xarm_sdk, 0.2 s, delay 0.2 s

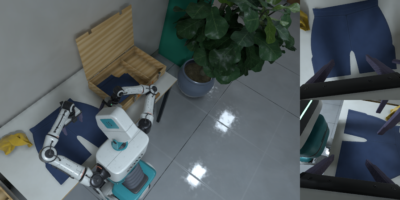R 320 -139 941, 0 50 -87, 100 0 0, 128. L 435 65 970, 0 0 -100, 0 -100 0, 128. Base. Camera -320 505 2528, 26 -52 -82, -78 -61 13
right.set_servo_cartesian([320.0, -139.0, 940.9, -179.9, -30.0, 90.2])
right.set_gripper_position(850)
left.set_servo_cartesian([435.3, 64.5, 970.2, -180.0, 0.0, 0.0])
left.set_gripper_position(850)
base.move(0.0, 0.0, 0.0)

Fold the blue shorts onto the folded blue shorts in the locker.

right.set_servo_cartesian([315.7, -109.6, 935.1, -179.9, -32.2, 90.2])
right.set_gripper_position(584)
left.set_servo_cartesian([454.4, 85.5, 970.4, -179.5, -2.0, 3.5])
left.set_gripper_position(584)
base.move(0.4, 0.0, 0.0)
